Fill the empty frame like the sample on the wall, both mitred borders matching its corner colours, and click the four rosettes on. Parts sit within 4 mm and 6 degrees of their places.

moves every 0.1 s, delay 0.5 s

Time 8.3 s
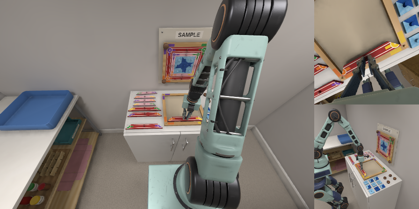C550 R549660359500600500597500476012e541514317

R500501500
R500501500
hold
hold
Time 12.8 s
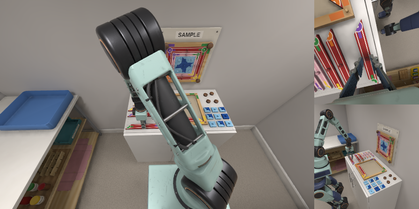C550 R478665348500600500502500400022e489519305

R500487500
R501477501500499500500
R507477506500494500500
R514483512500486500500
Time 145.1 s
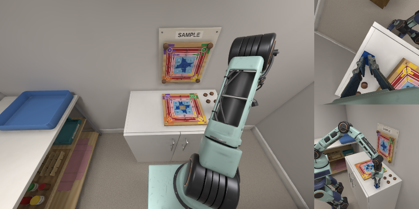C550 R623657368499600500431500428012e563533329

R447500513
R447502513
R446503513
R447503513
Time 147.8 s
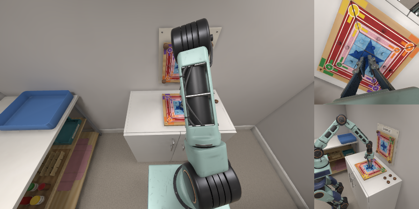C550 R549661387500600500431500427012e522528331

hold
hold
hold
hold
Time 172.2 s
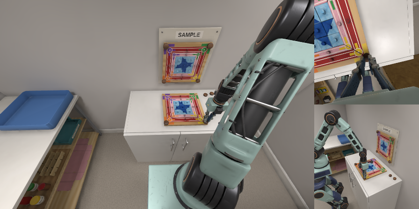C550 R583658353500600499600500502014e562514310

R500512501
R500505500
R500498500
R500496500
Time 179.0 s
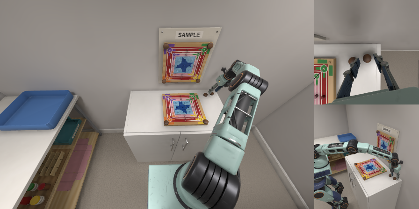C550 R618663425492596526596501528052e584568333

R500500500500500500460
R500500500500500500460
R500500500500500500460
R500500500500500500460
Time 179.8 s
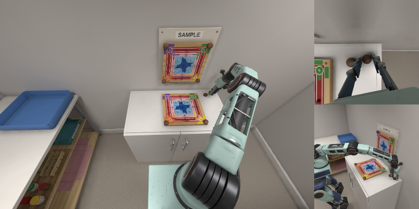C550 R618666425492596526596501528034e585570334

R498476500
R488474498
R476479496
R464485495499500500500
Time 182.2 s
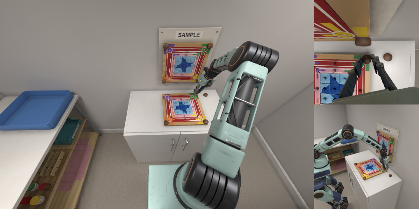C550 R583657420492596525596501528033e570541331

R500504500
R500503500
hold
hold
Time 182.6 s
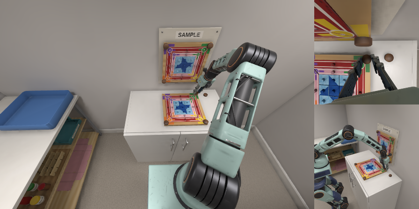C550 R583659420492596525596501528033e570542332

hold
R500501500500500500510
hold
hold
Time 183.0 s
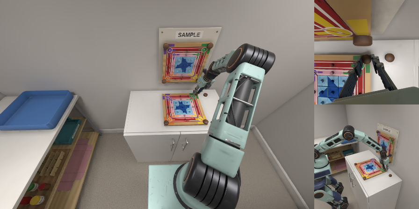C550 R582661420492596525596501528033e570543333

hold
R500496500
R500488500
R499487502
R498494506
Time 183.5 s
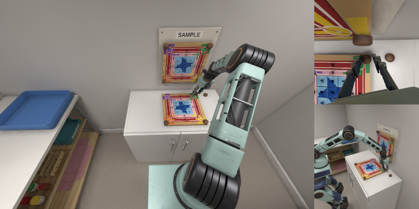C550 R582661420492596525596501528043e570544332

R498500507
hold
hold
hold
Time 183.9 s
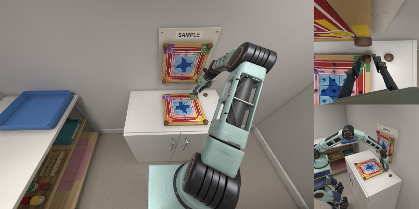C550 R582659420492596526596501528043e570542332

R500500500500500500471
hold
hold
hold
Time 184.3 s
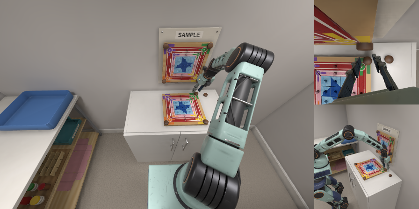C550 R582658422492596525596501528043e569543333

hold
hold
R500502500
R500505500
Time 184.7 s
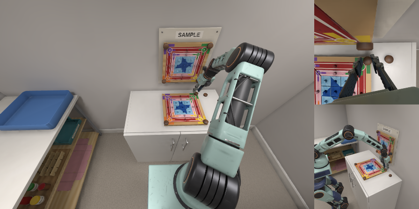C550 R582658422492596525596501527026e569543333

R500509500
R500512500
R500515500
hold
R499510501
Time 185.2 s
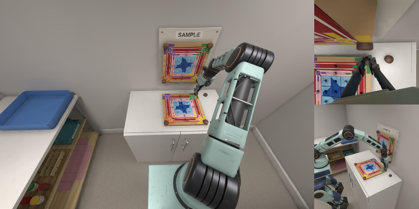C550 R582658422492596525596501527014e569543333

R499502501
R500497498
R501496494
R502496493501500500530
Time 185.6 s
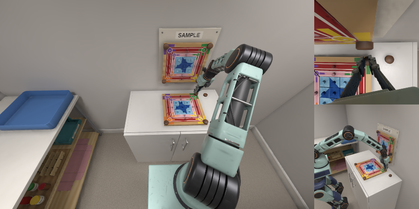C550 R582659423492596526596500527014e570544334

R502498496
hold
hold
hold
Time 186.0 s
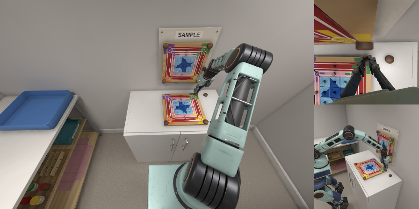C550 R582659422492597525596501528014e569543333

hold
R500503500
R500508500
R500510501
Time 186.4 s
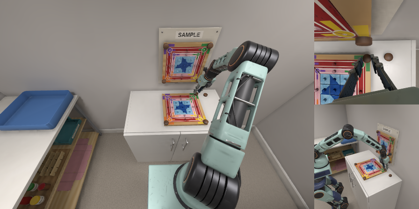C550 R582658420492596526596500528037e570541331

R500507501
R500503500
hold
hold
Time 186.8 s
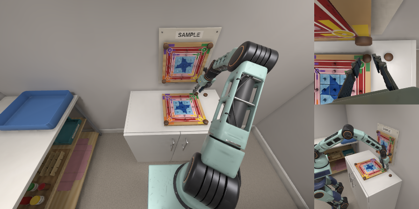C550 R583659420492596526596501528044e570541331

R500500500500500500460
R500500500500500500460
R500500500500500500460
R500500500500500500463
hold
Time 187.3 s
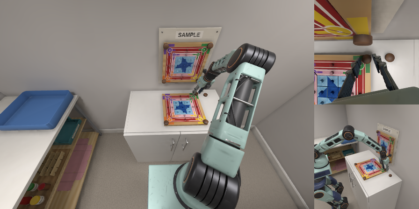C550 R582661420492596526596501528044e570543332

hold
hold
R500499500
R500498500
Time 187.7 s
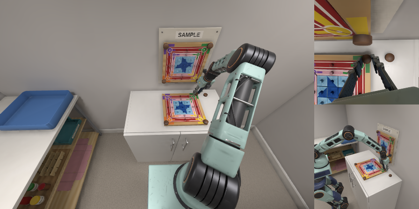C550 R583661420492596526596501528033e570543332

hold
hold
hold
R500499500
R500500500500500500511
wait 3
R500499499
R500488500
R503478500500500500508
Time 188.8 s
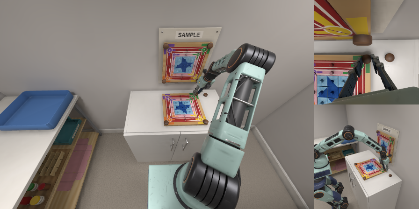C550 R583661420492596526596501528034e570543332

R517483501499504499500
R534496503497509499500
R542506504495514500500
R542509504495516500500
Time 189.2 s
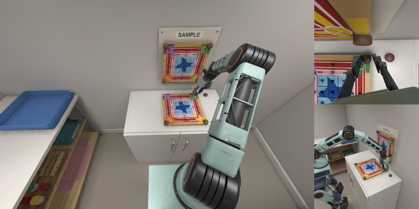C550 R583661420492596526596501528044e570543332

R529508503497512499500
R517506501499507499500
R507503500500503499500
hold
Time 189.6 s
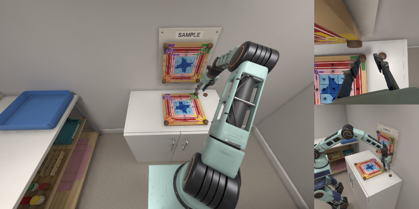C550 R590655421495597524598500521052e571542332

R500500501500500500500
hold
hold
hold
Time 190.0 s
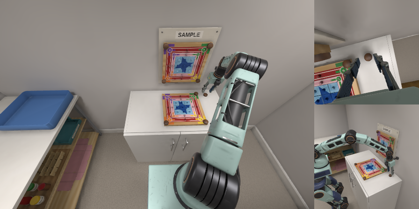C550 R603658422499598519600501503052e573552335

hold
R499508500
R498516499
R499518499
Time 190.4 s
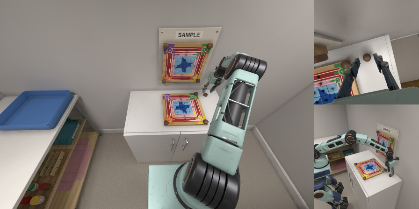C550 R604658422499598519600500502052e573552335

R500513500501500500500
R500509500
R500506500
R500503500
hold
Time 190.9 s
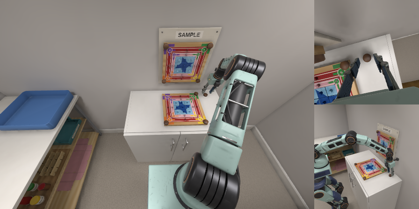C550 R604661422499598520600500502052e573554336

hold
hold
R500500500500500500460
R500500500500500500460
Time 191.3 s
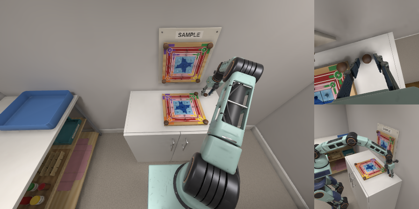C550 R604666422499598520600501502052e574556337

R500500500500500500460
R500500500500500500460
R500500500500500500467
hold
R500493500
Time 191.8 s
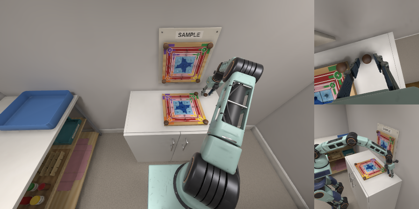C550 R604666422499598520600500502052e574556336

R500481500
R493474499
R479475497
R464481496
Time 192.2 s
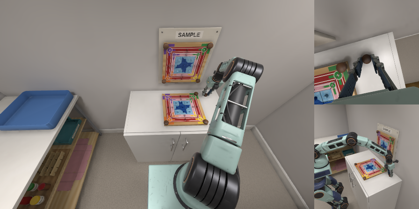C550 R604666422499598520600500502033e574556336

R453486495
R448491494
R446495495
R446497496
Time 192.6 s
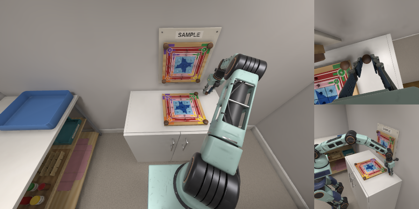C550 R603659422499598521600500502033e572551335

R446498496
R445499496
R446500498
R446501499
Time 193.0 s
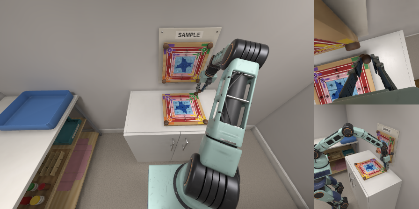C550 R583653419500598521600500502033e562538333

R446502500
R446503501
R445504502
R450506502
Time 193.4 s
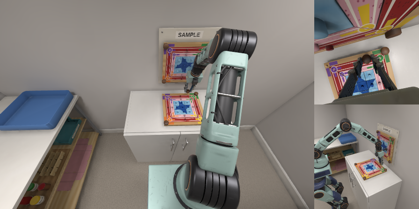C550 R563652418500598521600500502033e549532333

R458508502
R469509502500500501500
R481508501
R491505500
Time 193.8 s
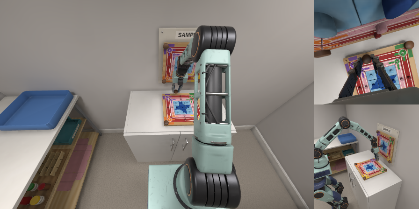C550 R535653418499598520600500502033e535531334

hold
hold
hold
hold
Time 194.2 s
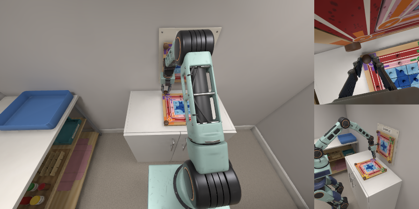C550 R518655419500598520600500502033e525534336

hold
hold
hold
R500503500500500499500
R500506501
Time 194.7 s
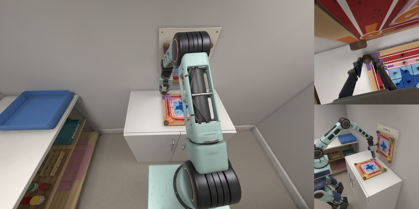C550 R514657419499598520600501502033e524535336

R500506501
R500505500
R500504500
R500504500
R500505500
R500506500
R500505500
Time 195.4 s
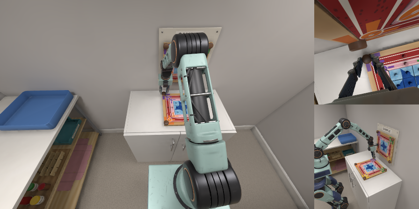C550 R515659419500598520600500502033e523536337

hold
hold
R500501500500500500510
hold
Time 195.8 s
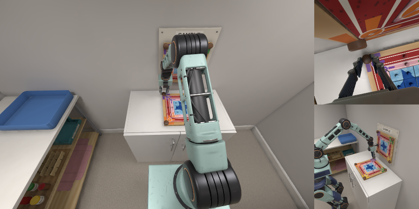C550 R515660419500598520600500502033e523537337

hold
hold
R500496500
R500489500
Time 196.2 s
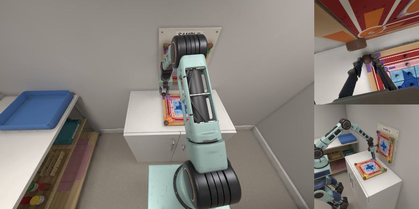C550 R515661419500598520600500502033e523537338

R500487502
R499493507
R499499508
hold
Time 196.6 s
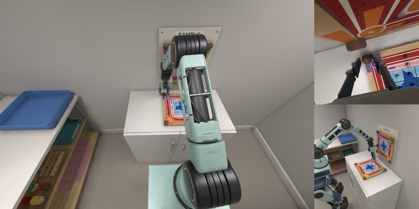C550 R515661419500598520600500502043e523537337

hold
hold
R500501500500500500471
hold
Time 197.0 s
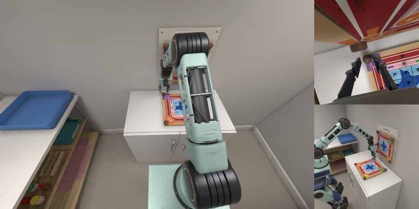C550 R514657421500598520600500502043e523536337

R500500500
hold
hold
hold
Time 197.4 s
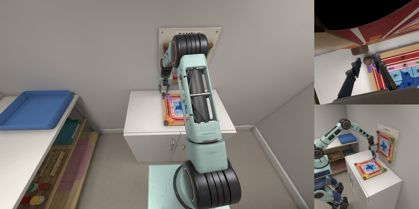C550 R514658421500598520600500502043e523536337

R500502500
R500505500
R500509500
R500513500
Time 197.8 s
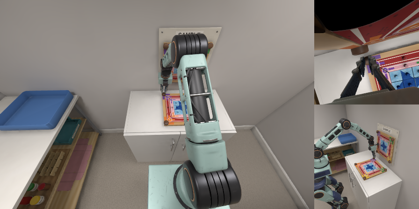C550 R514658421500598520600500502014e523537337

R500515500
hold
R500510500
R500502500
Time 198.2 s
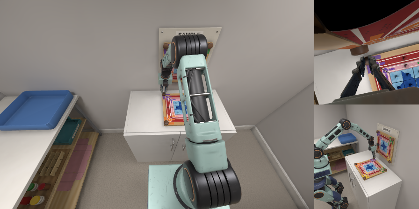C550 R514659421500598520600500502014e523537338

R501497498
R501496493
R500496492500500500530
hold
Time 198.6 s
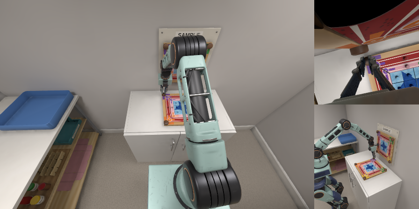C550 R514659422500598521600500502014e523538339

hold
hold
hold
hold
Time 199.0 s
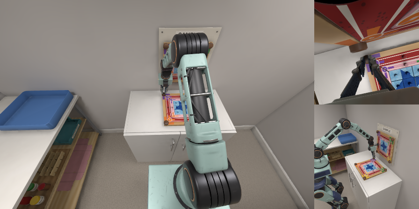C550 R515658419500598520600500502014e523536337

R500503500
R500508500
R500510500
R500507500
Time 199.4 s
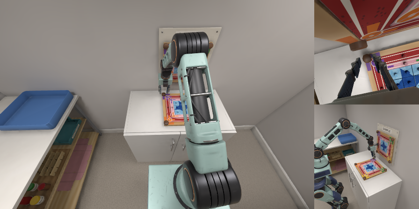C550 R514658419500598520600500502044e523535336

hold
hold
R500500500500500500460
R500500500500500500460
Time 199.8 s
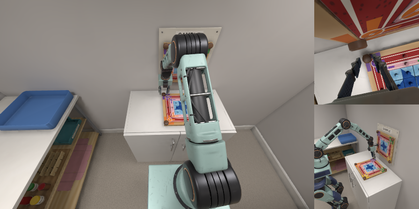C550 R514660419500598520600500502044e523536337

R500500500500500500460
R500501500500500500466
hold
hold
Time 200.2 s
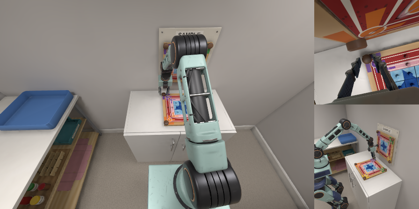C550 R514661419500598520600500502044e523537337

R500500500
R500499500
R500498500
hold
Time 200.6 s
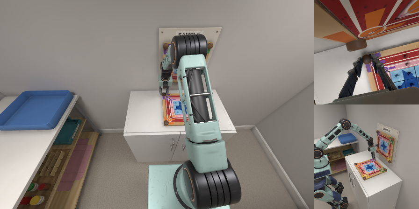C550 R514661419500598520600500502033e523537338

hold
hold
R500499500
R500500500500500500511
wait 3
R500499499
R500488500
R500477498500500500506
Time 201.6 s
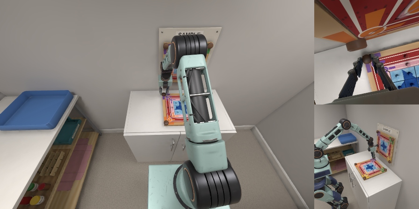C550 R514661419500598520600500502033e523537337

R500472489
R500475479
R501476471
R501477467
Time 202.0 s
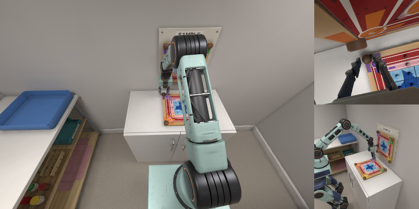C550 R514661419500598520600500502044e523537337

R501478465
R501479464
R501480463
R501481463
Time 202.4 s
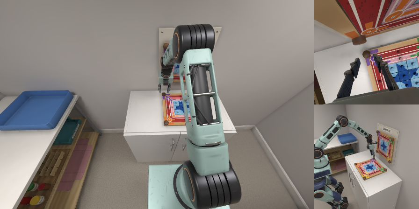C550 R514650414500598520600500502050e523528331

R501482464
R501484467
R501487471
R501489477
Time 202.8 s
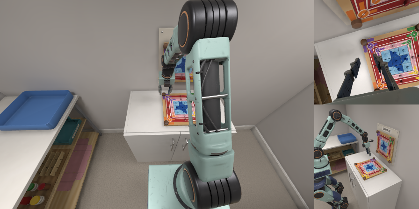C550 R515640399500598521600500502050e524515318

R500494486
hold
hold
R500500501
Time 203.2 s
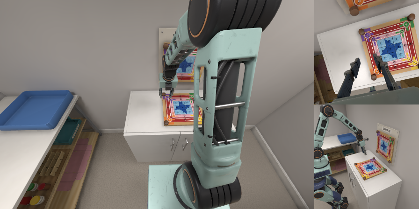C550 R515633385500598521600500502050e525505304

hold
hold
hold
hold
